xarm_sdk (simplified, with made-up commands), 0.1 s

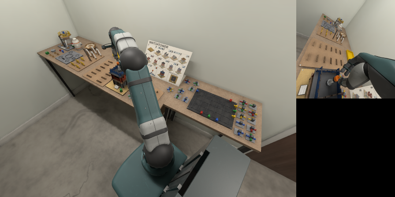R 725 -276 257, 0 0 -100, 92 -40 0, 16, tips 16 31 124, 24 63 125, 6 62 125. Base. Head -45 50. Camera -5 118 732, 45 -45 -77, -71 -71 0
arm.set_servo_cartesian([724.7, -275.7, 256.6, -180.0, 0.0, 66.2])
arm.set_gripper_position(143)
arm.move_thumb(15.6, 31.4, 124.4)
arm.move_index(23.9, 62.6, 125.1)
arm.move_middle(6.3, 62.5, 125.3)
base.move(0.0, 0.0, 0.0)
head.move(-45.0, 50.1)

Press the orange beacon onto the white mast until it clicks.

arm.set_servo_cartesian([724.6, -275.7, 262.5, -180.0, -0.1, 66.2])
arm.move_thumb(15.5, 31.6, 124.5)
arm.move_index(23.5, 63.2, 125.9)
arm.move_middle(6.3, 62.4, 125.4)
